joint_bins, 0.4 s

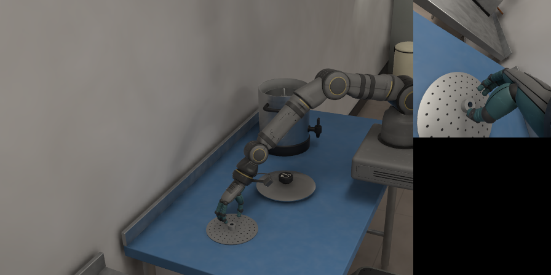R joints -38 67 12 63 2 15 -21, 467 460 49, 0 0 -100, 52 85 0, 39, tips 13 14 104, 18 65 105, 3 65 105. Torso joints 578. Base. Camera -183 1693 1005, 45 -78 -44, -88 -48 -6

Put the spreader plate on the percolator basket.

129 142 130 119 127 124 125 91 128 132 128 128 124 128 128 124 128 128 128 128 128
